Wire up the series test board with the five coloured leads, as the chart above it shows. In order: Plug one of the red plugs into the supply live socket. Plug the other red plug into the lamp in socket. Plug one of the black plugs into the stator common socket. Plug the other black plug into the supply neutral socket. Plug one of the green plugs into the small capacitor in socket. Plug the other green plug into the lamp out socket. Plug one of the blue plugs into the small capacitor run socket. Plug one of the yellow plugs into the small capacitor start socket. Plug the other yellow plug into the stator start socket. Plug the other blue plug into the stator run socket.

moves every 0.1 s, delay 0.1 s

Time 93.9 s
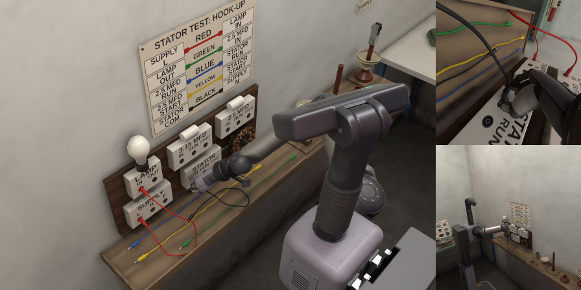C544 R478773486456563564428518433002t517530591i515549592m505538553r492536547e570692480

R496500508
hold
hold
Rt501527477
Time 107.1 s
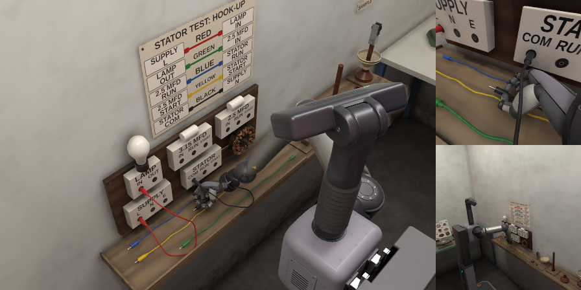C544 R483790477459576450430509571002t515529591i517548593m505538553r491536547e562696479

R537471516487505495500
R536467516482506493500t501510495i501490494
R529465510478508491500t501509495i500491494e549509492
R516467500475510488500t501508496i500492495e525502495
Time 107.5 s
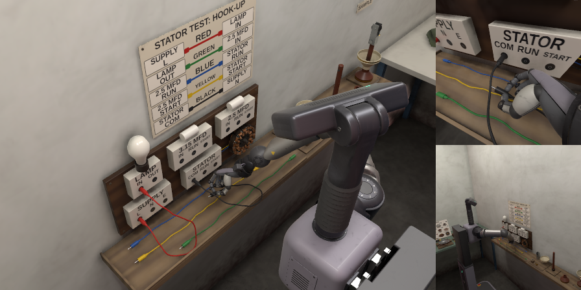C544 R497779483461569439435526572002t515529591i518548593m505538553r491536547e593704480

R504470494475513486500e506490498
R495473489476515484500
R491476487478518483500
R489478485481520482500
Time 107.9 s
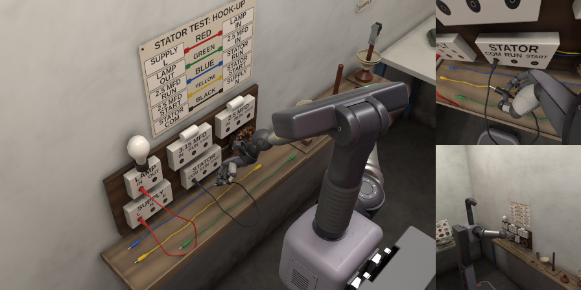C544 R499770481461557428450552569002t515529591i517548593m505538553r491536547e594701479

R487480485484522482500
R485484483486524483500
R482488482489526485500
R480493481492529486500
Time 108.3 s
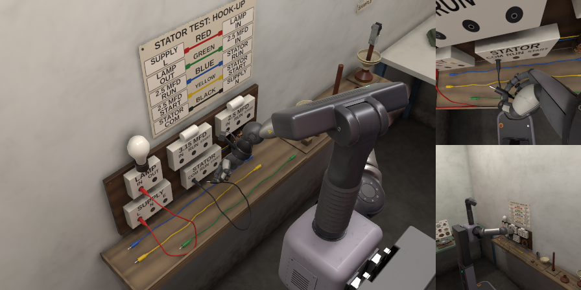C544 R495763476454551427479574565002t515529591i517548593m505538553r491536547e588693480

R477497480495531488500
R474502479496532491500
R472505478498533494500t502508496
R471507477499533497500
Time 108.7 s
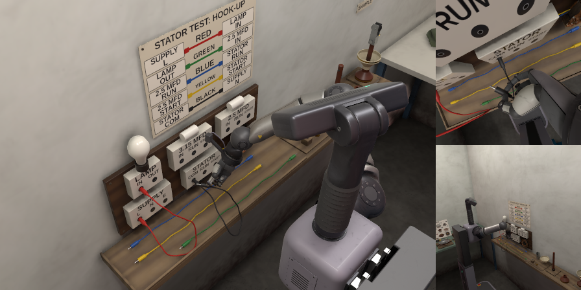C544 R486762470436554445516579559002t515529591i517548593m505538553r491536547e571679476

R470509476500533500500e428458462
R469511475500530502500e429469458
R468513474500527503500t502509496i500491495e438487465
R466516473499523504500t502508496i500492495e452508479
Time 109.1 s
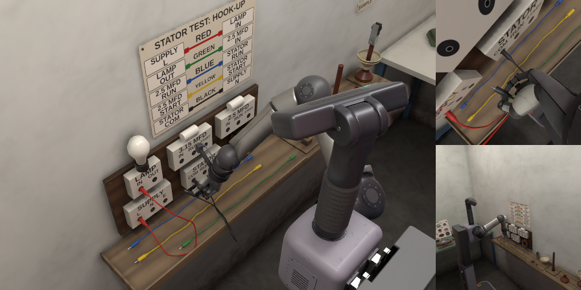C544 R475765463421554471536579549002t515529591i517548593m505538553r491536547e549668464

R465517473499520504500
R465517475500516504500
R466514478500512503500
R468510482500508503500
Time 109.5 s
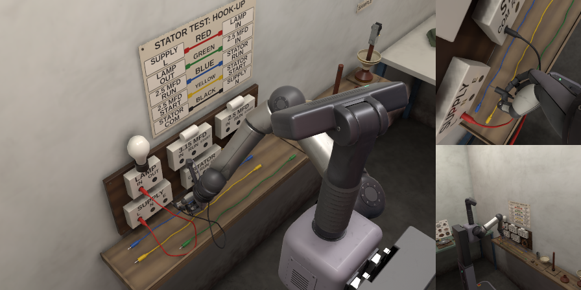C544 R463771455415551489543581540002t516528591i516548592m505538553r491536547e536675460

R472507486
R479504491500502501500
R486501495t499508496
hold
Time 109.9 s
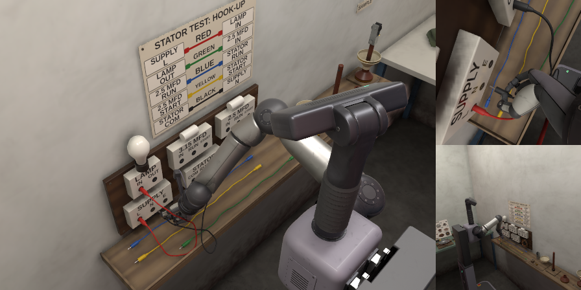C544 R454774451413549493543582538002t516528591i516548592m505538553r491536547e530680457

hold
hold
hold
R500500499
hold
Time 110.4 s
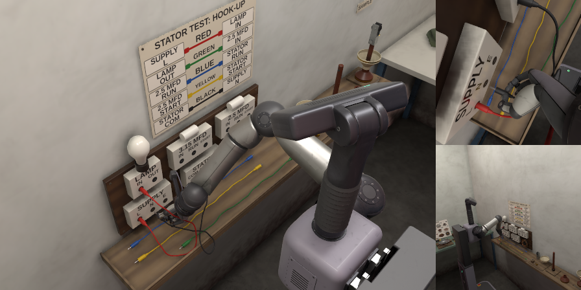C544 R453774450413549493543582538002t515529591i516548592m505538553r491536547e529680456

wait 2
R499499502499500499500
R498499504498500498500
R497499506498500498500t501509496i501491495
R496499506498500498500
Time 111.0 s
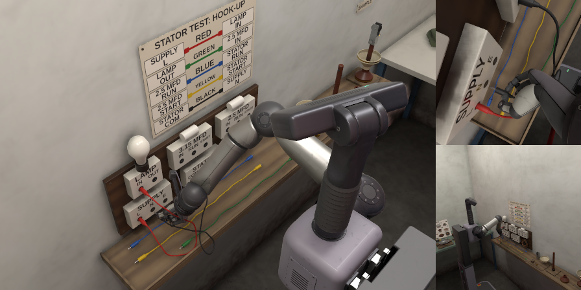C544 R452774451414550493544582537002t515529591i516548592m505538553r491536547e529680457

R496499504
R497499503
hold
hold
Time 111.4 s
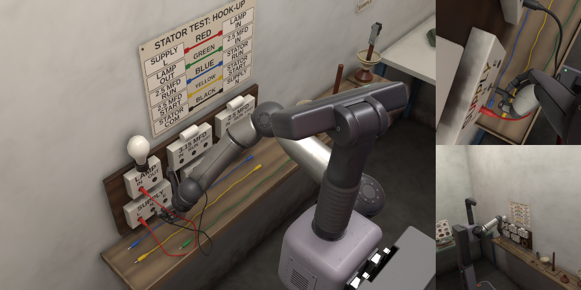C544 R451774453415551492545582536002t514529591i515548592m505538553r491536547e530681457

hold
hold
R499500500
R498500501t501511495i502489494
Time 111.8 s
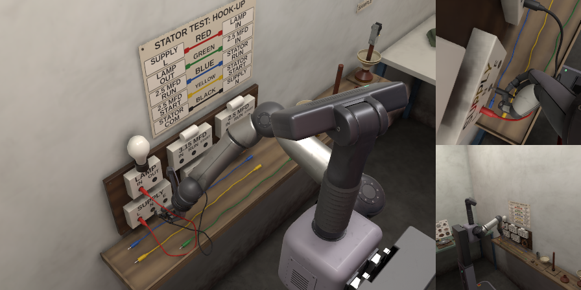C544 R451774453415551492545582536002t514529591i515548593m505538553r491536547e530681457

R497500501502503501500
R496500502503507503500i502489493
R496500502506513505500t502512494i500488492
R496499502508516506500t504514492i501486490
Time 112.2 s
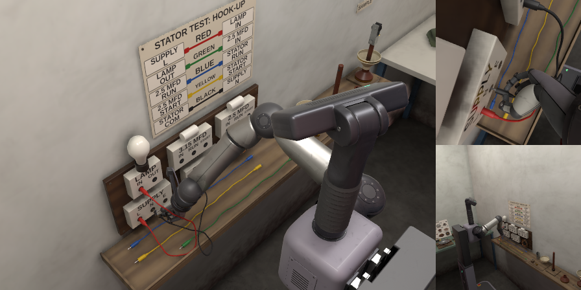C544 R450774454414550495546582536001t513529591i518548593m505538553r491536547e529681456

R496499502507514505500t505516491i503484488
R495499503505510503500t505518490i504482487
Rt505520488i505480485
Rt505521486i505479483
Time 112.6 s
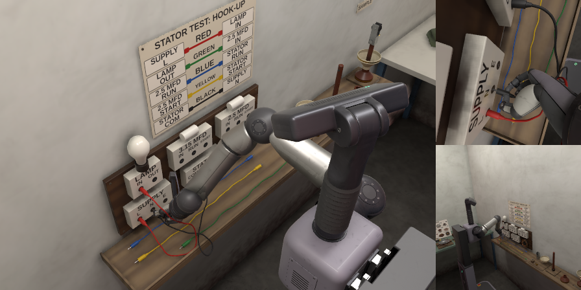C544 R449774454412545512546582535001t512529590i515548593m505538553r491536546e525682452

hold
hold
R499499502
R500499501
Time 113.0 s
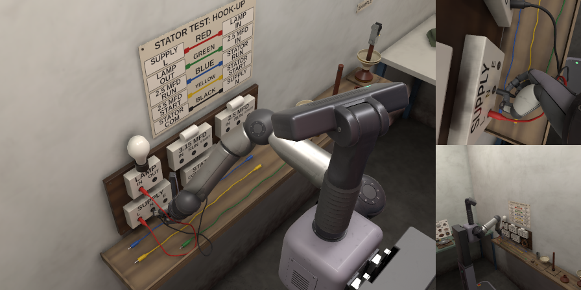C544 R449774454412545514547581534001t512530590i515548593m505538553r491536546e524682452

R502499501
R503498501
hold
hold
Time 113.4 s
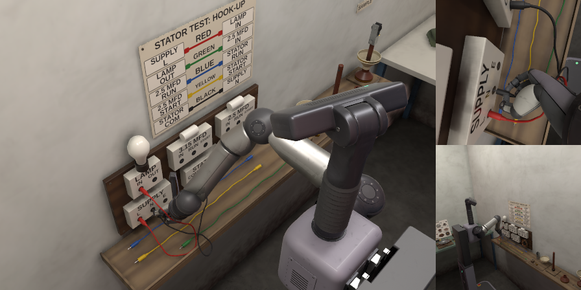C544 R449774455412545514547581534001t512530590i515548593m505538553r491536546e525682452

R502499500
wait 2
R501499501
R500499502
R499499502
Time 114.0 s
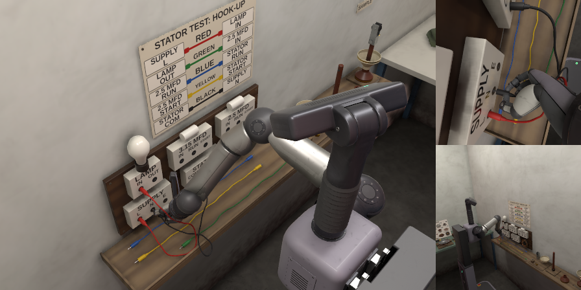C544 R449773455412545514547581534001t512530590i515548593m505538553r491536546e525681452

R498498503
hold
hold
hold
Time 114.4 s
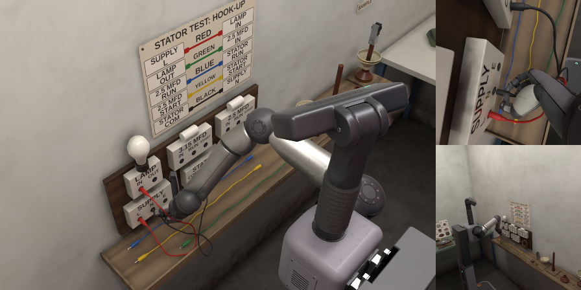C544 R449773455412545514547581534001t512530590i515548593m505538553r491536546e525681452

hold
hold
Rt506524483i506475479
R498499501t507529476i507472472
